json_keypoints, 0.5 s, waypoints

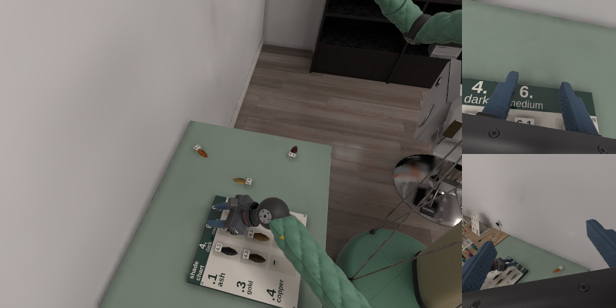R 752 -422 578, 62 78 -9, 76 -63 -14, 110. L 825 268 80, 83 -4 -56, -5 -100 -1, 50. Base. Camera 647 667 916, 19 -60 -78, -96 -29 -1
{"right": {"points": [677.3, -514.6, 589.5, 702.4, -380.5, 586.9, 801.8, -462.5, 569.3]}, "left": {"points": [725.9, 272.2, 146.9, 823.6, 232.9, 79.6, 827.2, 302.8, 80.3]}, "base": [0.0, 0.0, 0.000]}

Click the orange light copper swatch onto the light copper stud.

{"right": {"points": [676.5, -514.5, 589.8, 701.6, -380.4, 587.3, 801.0, -462.3, 569.6]}, "left": {"points": [812.4, 119.9, 150.4, 900.7, 61.3, 84.2, 918.2, 129.0, 84.4]}}
